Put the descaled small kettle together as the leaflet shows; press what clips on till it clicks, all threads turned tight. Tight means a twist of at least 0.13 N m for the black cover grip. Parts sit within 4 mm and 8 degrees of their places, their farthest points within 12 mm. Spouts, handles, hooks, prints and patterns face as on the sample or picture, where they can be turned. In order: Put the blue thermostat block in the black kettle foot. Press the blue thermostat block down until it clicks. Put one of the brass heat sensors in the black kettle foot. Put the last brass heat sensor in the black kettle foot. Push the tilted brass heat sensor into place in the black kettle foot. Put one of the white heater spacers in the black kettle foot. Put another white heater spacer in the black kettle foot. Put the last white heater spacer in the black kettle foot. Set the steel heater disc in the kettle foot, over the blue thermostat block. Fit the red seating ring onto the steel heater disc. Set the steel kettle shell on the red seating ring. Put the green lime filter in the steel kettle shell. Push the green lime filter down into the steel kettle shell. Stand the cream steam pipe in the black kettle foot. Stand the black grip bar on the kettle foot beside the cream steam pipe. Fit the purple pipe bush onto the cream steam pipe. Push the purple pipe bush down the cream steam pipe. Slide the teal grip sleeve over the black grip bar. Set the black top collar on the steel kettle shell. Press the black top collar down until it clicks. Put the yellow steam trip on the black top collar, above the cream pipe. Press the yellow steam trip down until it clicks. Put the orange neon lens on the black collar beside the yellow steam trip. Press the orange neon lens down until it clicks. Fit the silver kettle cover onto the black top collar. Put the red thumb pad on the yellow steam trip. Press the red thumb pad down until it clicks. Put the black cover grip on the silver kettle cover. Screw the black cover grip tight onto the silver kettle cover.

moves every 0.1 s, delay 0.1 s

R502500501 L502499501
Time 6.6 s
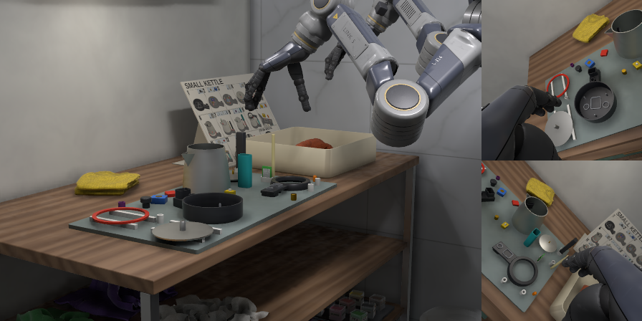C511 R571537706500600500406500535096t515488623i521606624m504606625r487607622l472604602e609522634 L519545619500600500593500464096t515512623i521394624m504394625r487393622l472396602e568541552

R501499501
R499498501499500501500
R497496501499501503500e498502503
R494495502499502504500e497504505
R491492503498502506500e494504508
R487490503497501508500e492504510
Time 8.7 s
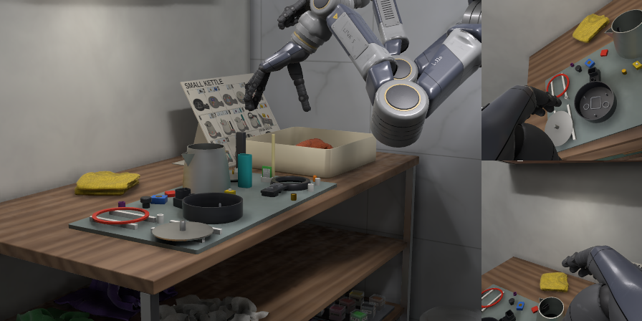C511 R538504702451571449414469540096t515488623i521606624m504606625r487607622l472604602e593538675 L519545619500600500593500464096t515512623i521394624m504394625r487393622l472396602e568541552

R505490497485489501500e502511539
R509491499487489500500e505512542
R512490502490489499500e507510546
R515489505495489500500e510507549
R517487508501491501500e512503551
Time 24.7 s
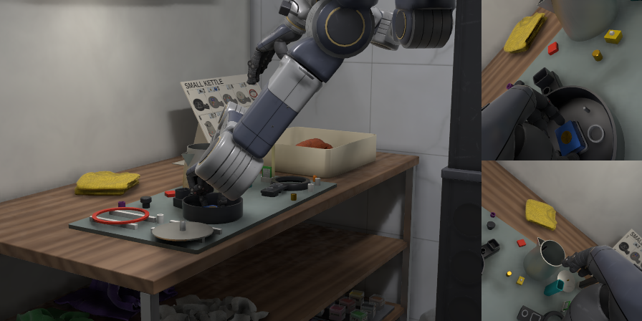C511 R518537674500600500417500556096t515488623i521606624m504606625r487607622l472604602e595508711 L482606641502600499564498423027t515482624i515425625m506455563r490457556l478458551e493562542

L500495499m500501507r500502504l501503504
L500491500m500500506r500502506l501502504
L497490504501500501500m500499504r500501505l500501504
L494491508m500500503l500500503
L493495510501500501500r500500502e491493510
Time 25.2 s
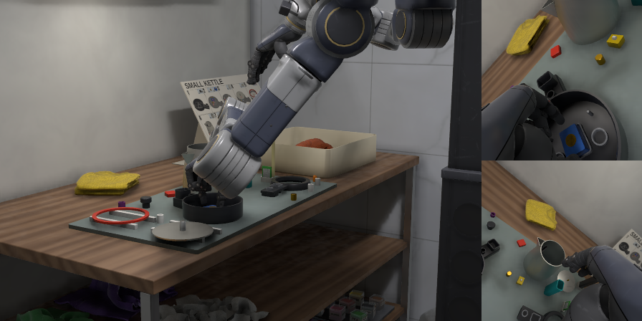C511 R518537674500600500417500556096t515488623i521606624m504606625r487607622l472604602e595508711 L481602642501600499564499423027t515483624i515424625m506456573r490460564l478461558e491560544

L494498508m500500501r500500501
L497499504r500500501
hold
hold
hold
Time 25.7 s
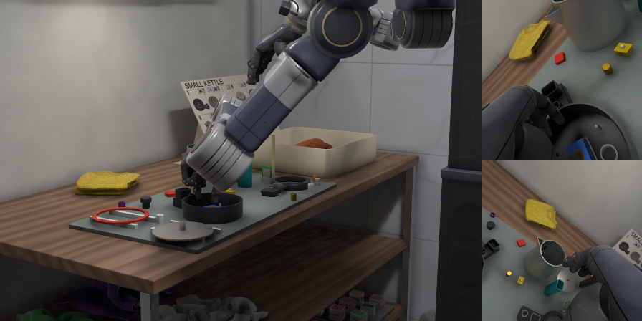C511 R518537674500600500417500556096t515488623i521606624m504606625r487607622l472604602e595508711 L479601646500600500564500423027t515483624i515424625m506457574r490460566l478461559e490559547

Lt500496500i500504500
Lt500495500i500505500
Lt500495500i500505500
Lt500496500i500505500
Lt500496500
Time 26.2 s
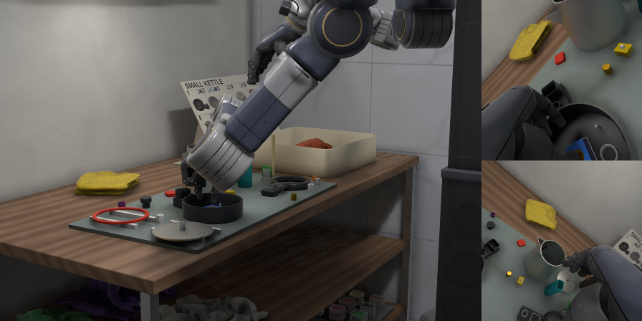C511 R518537674500600500417500556096t515488623i521606624m504606625r487607622l472604602e595508711 L479601646500600500564500423019t515477624i515430625m506457574r490460566l478461559e490559546

Li500504499
Li500501500
Lt500496499i500505499
L501500499t500500499i500499500
L501503499t500501500
L501507499
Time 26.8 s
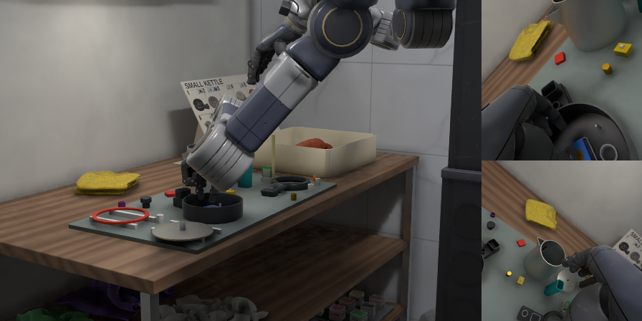C511 R518537674500600500417500556096t515488623i521606624m504606625r487607622l472604602e595508711 L479602646500600500564500423014t515474624i516433625m506457574r490460566l478461559e490559546

L500509499
L501511498
L501514497t500499500
L501517498t500499501
hold
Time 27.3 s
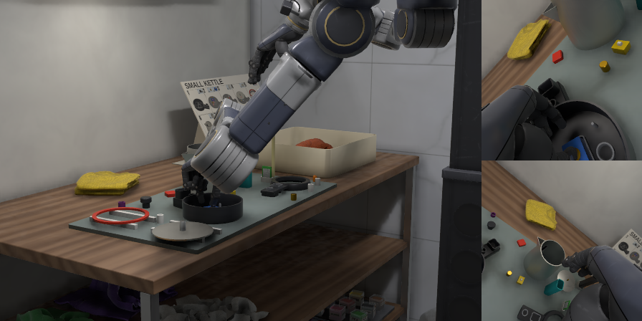C511 R519536673500600500417500556096t515488623i521606624m504606625r487607622l472604602e595508711 L479604645500600501564500423014t515473623i516432625m506457574r490460566l478461559e491560546

hold
L499510498t500501502
L499504498
L499498499t500502501
L500494499t500502501
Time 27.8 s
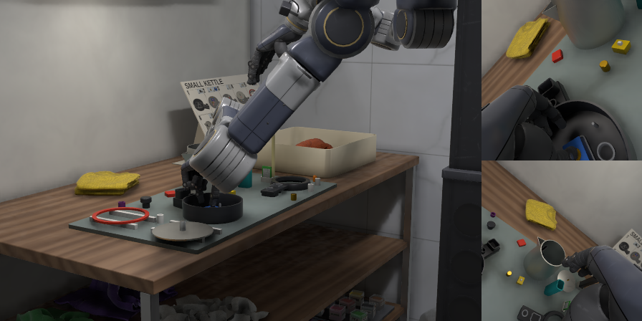C511 R518537674500600500417500556096t515488623i521606624m504606625r487607622l472604602e595508711 L479603645501600499564499423015t515474625i516432625m506457574r490460566l478461559e490560547

L501493499
Lt500500499
hold
hold
hold
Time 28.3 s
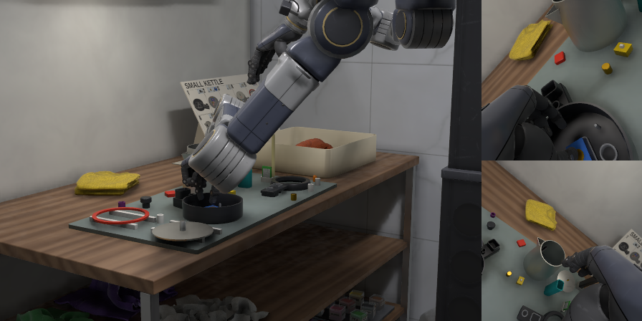C511 R518537674500600500417500556096t515488623i521606624m504606625r487607622l472604602e595508711 L479601645500600500564500423015t515474624i516432625m506457574r490460566l478461559e490560546

hold
hold
L500500499
hold
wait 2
L501493500t500503500i500497500e495495501
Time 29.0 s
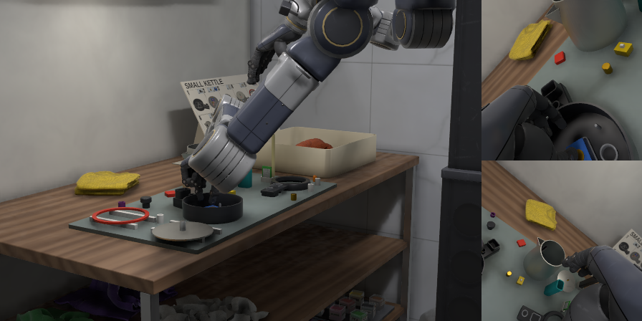C511 R518537674500600500417500556096t515488623i521606624m504606625r487607622l472604602e595508711 L479602646500600500564500423015t515475624i516432625m506457574r490460566l478461559e490560546

L501487502e492493505
L504484513e491491516
L507485526e490489529
L509489537500501500500e492487539
L511495543e496488544
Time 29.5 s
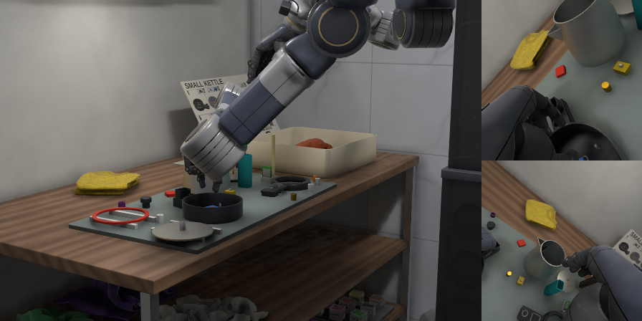C511 R518537674500600500417500556096t515488623i521606624m504606625r487607622l472604602e595507711 L481595656500600500564500423020t515477624i516429625m506457574r490460566l478461559e486554558

L512499545501501501500e500487545
L511502543501501501500e503487542
L509508533
L506516522501501500500
L502517510
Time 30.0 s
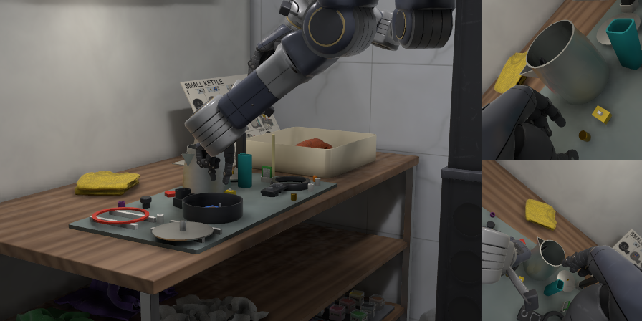C511 R518537674500600500417500556096t515488623i521606624m504606625r487607622l472604602e595507711 L486599677500600500562500422020t515477624i516429625m506457574r490460566l478461559e488549578

L501514502
L500508499
hold
hold
hold
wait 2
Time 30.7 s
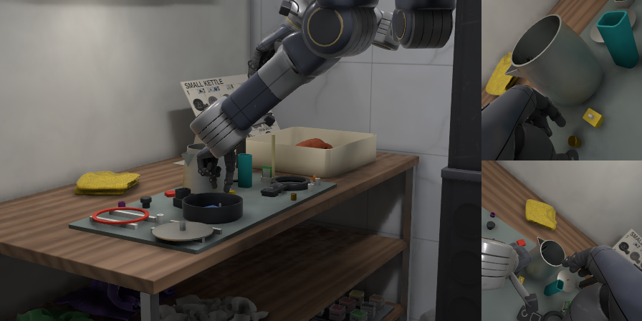C511 R518537674500600500417500556096t515488623i521606624m504606625r487607622l472604602e595508711 L486603678500600500562500422020t515477624i516429625m506457574r490460566l478461559e489550578

L501499497
hold
L500499498
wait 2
L500504499t500495500i500503500
L500509499
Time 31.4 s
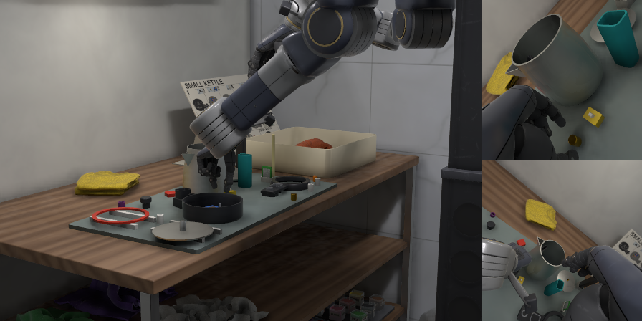C511 R518537674500600500417500556096t515488623i521606624m504606625r487607622l472604602e595508711 L486603677500600500562500422018t515477624i516429625m506457574r490460566l478461559e490551578

L500511499i500503500
L500509499500500500500t500499500i499500500
L500506498t500495499i500504499m500500499r500500499
Lt499500500i500502500m500499500r500500501
Lt500497500i500503500m500500499r499500500
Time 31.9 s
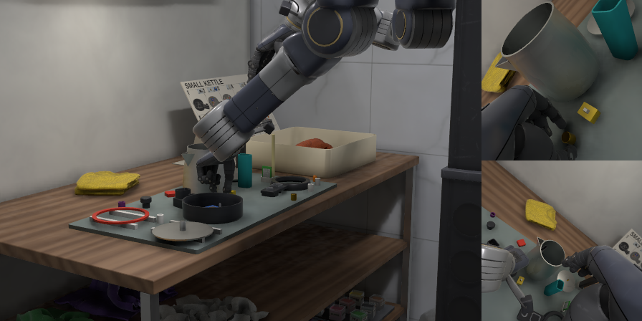C511 R518537674500600500417500556096t515488623i521606624m504606625r487607622l472604602e595508711 L486608677500600500562500422011t515471624i516434625m506456574r490460566l478461559e491552578

Lt501492498i501507498m500500498r500500498l501500498
Lt500497500i500503500m500500501r500499500l501500500
Lt500498501r500500501
hold
Lt500497501i500502501l500500501
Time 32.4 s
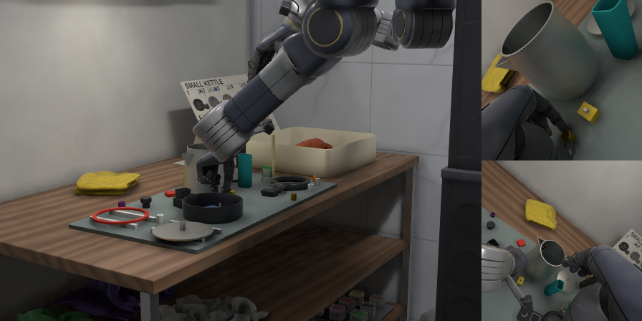C511 R518537674500600500417500556096t515488623i521606624m504606625r487607622l472604602e595508711 L486608677500600500562500422006t515467624i516436625m506456574r490460566l479461559e491552578

Lt500495500
Lt500494499i500504500
Lt500497499i500503499
Lt500493498i501508498m500500498r500500498l500500499
Lt501489496i502512496m500500497r500500497l500500497
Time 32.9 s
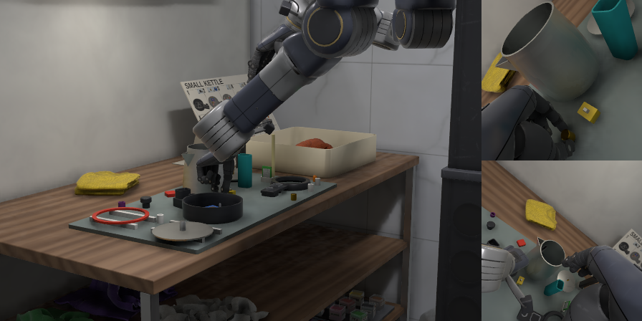C511 R518537674500600500417500556096t515488623i521606624m504606625r487607622l472604602e595508711 L486608677500600500562500422002t515464625i516438626m506456574r490460566l479461560e491552578

Lt501487495i502514495m500500497l501500497
L500498499t501487496m500500497r500500497l501499497
L500491499t501487496m500500497r500500497
L501483497i502512496m500500497l501500498
L501472490m500500497r500500497l500500498e490493494
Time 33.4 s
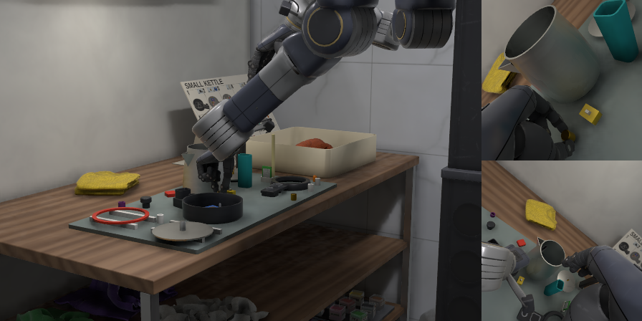C511 R518537674500600500417500556096t515488623i521606624m504606625r487607622l472604602e595508711 L486604677500600500562500422001t515464624i516440625m507456569r490460561l479460555e490551578

L502465481e487493487
L505473466m500500497r500499497l500500498
L507488454
L507499448m500500497r500499498l500499498
L507504449e507517454
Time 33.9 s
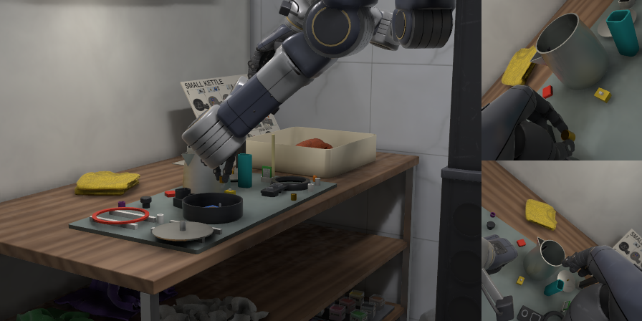C511 R518537674500600500417500556096t515488623i521606624m504606625r487607622l472604602e595508711 L488594658500600501562501422001t515464624i516440625m507456565r490459558l479460552e487555561

L507512457m500499498r500499498e510515460
L505519469e513513468
L503520483e511510481
L502517493m500500499r500498499l500499499e507506492
L501511497e503503498
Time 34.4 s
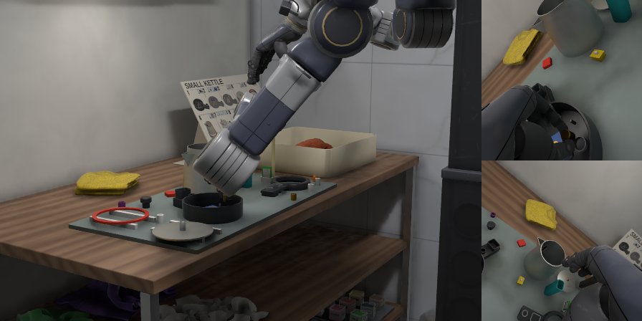C511 R518537674500600500417500556096t515488623i521606624m504606625r487607622l472604602e595508711 L490602644500600500562500422002t515464624i516440625m507455563r490458556l478459551e493562546

hold
hold
hold
L501502498
L502505497500500499500
L502507498
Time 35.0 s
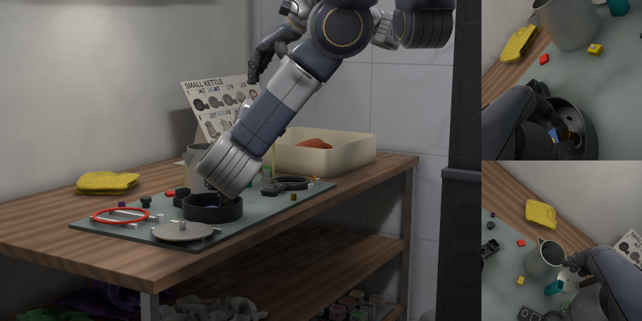C511 R518537674500600500417500556096t515488623i521606624m504606625r487607622l472604602e595508711 L491604644501600500562500422002t515464624i516440625m507455563r490457555l478458551e494562545

L501507499
L500504499
hold
hold
R502499500500498500500 Lt501490497i502509498
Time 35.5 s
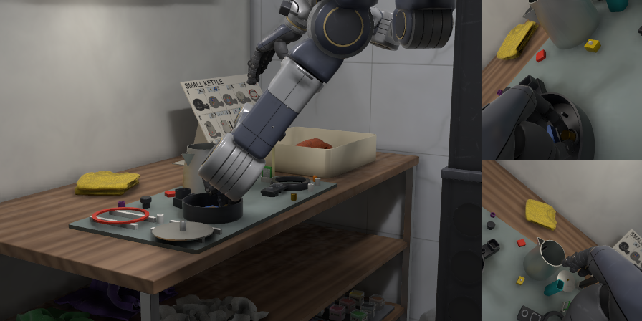C511 R518537674500600500417500556096t515488623i521606624m504606625r487607622l472604602e595508711 L491606644501600500562500422001t515464624i516440625m507455563r490457555l478458551e494563545

R503497503500496500500 L501498499t500496499i500503499
R504495505500492500500 L501491499t500501500i500499500
R504494507500488500500 L502483500t500502500i499498500
R505493509500486501500 L508474505t500504500i500497500e490492512
R506492510500485501500 L517470512t500504500i500497500e489491523
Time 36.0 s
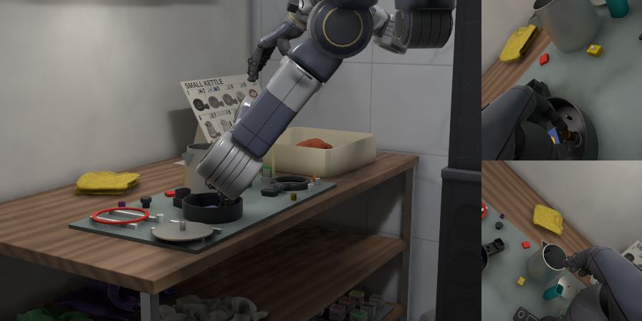C511 R520534677500600500409500541096t515488623i521606624m504606625r487607622l472604602e603511710 L492599645501600500562500422005t515466625i515436626m507455563r490457555l478458551e492561547

R505492509500485500500 L529481522t500509500i500494500m500501505r500502504l501502504e495494534
R505494508500487500500 L539496530i500496500m500501504l500501503e502497542
R504496506500491500500 L542503533m500500506r500502507l501502505e507497546
R503497503500494500500 L543503532m499500506r500500504l500501503e510495546
L543503532m499500506r500500502e513493546
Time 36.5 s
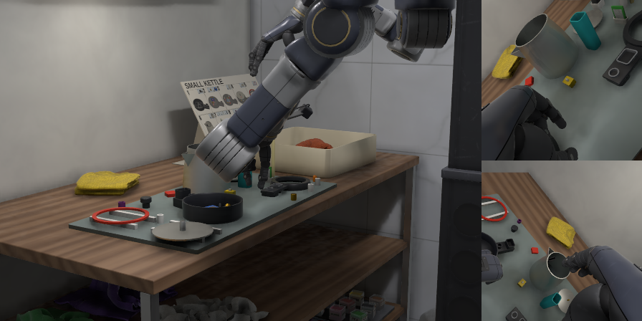C511 R522532682500600500402500521096t515488623i521606624m504606625r487607622l472604602e610514709 L512596661501600500562499422016t515475625i515431626m507456569r490459562l478461556e494559570

L543503532m500501504r500500502l500500502e517492545
R500499498 L541505530m500500502e520492541
L537508526m500500502e521492535
L524511516m500500501r500500502l501500502
L510513506
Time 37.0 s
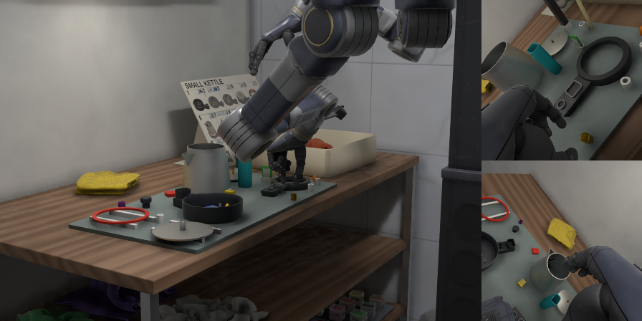C511 R522531682500600500402500520096t515488623i521606624m504606625r487607622l472604602e610514709 L532600676500600499562499422016t515475625i515431626m506457574r490459564l478461558e503555589

L502510500
Lr500501501
hold
L501499499500500501500
hold
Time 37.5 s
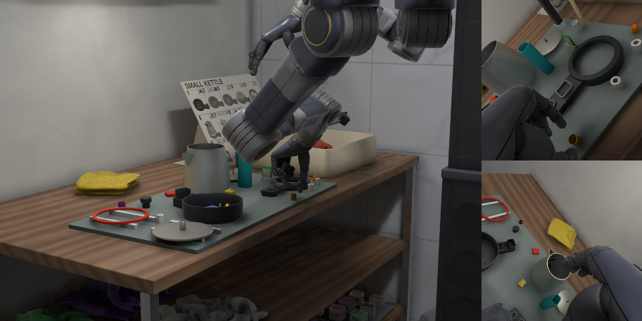C511 R522532682500600500402500520096t515488623i521606624m504606625r487607622l472604602e610514709 L532603676500600500562500422016t515475625i515431626m506457574r491460566l479461559e504555589

hold
hold
hold
R499499497
R499499497
hold
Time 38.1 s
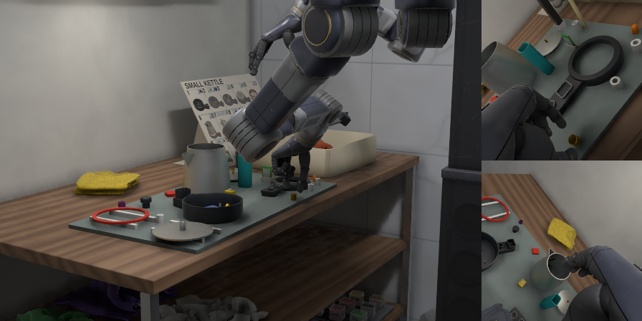C511 R522531681500600500402500520096t515488623i521606624m504606625r487607622l472604602e610514709 L532603676500600500562500422016t515475625i515431626m506457574r490460566l479461559e504555590

hold
L500504499t500499500
L500509499t500495499i500505499r500500499
L500511499t500498500i500503500r499500500
L500509499t500496499i500504499r500500499
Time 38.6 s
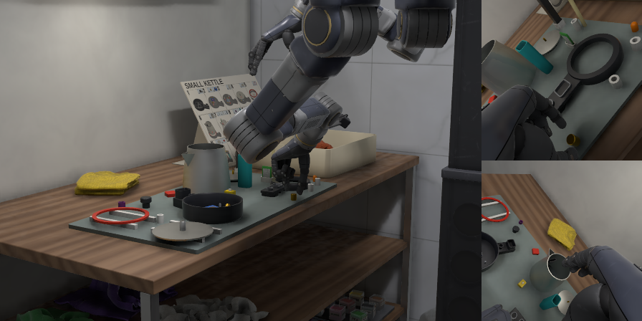C511 R522531681500600500402500520096t515488623i521606624m504606625r487607622l472604602e610514709 L532605676500600500562500422012t515473624i516433625m506457574r490460566l479461559e505556589

L500505499t500501500i500499500r500499500
Li500499500
hold
Li499500500
Lt500497500i499503500
Lt500496500
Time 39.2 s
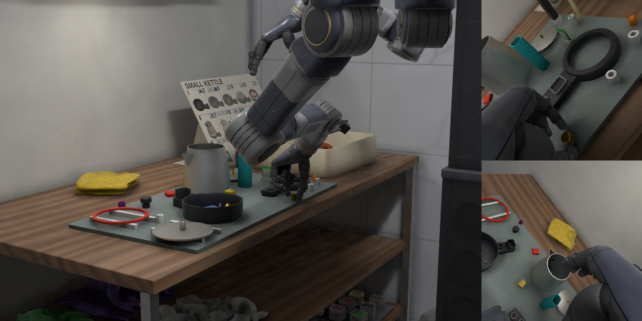C511 R522531681500600500402500520096t515488623i521606624m504606625r487607622l472604602e610514709 L532607676500600500562500422012t515472624i515434625m506457574r490459566l479461559e505557589

Li500504500
Lt500497500i501504500
Lt500497500i501504500
Lt500497500i501504500
Lt500497500i500504500
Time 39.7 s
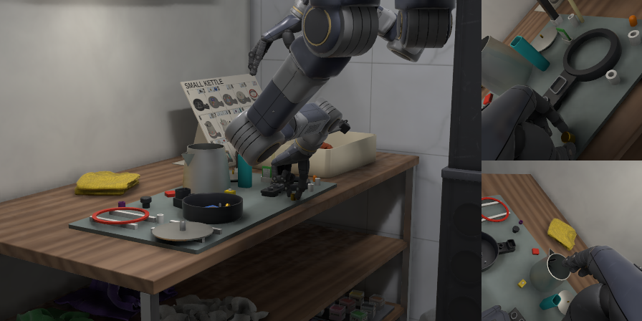C511 R522531681500600500402500520096t515488623i521606624m504606625r487607622l472604602e610514709 L532607676500600500562500422004t515467624i516440626m506457574r490459566l479461559e505557589

Lt500499499i500502499
Lt501494498i501506498m500500498r500500498l500500499
L500500498t501489496i502511496m500500497r500500497l500500497
L500499498t501488496m500500497
L500492498i501511496m500500497r500500497l501500497
L498485497t501489497m500500497r500500497
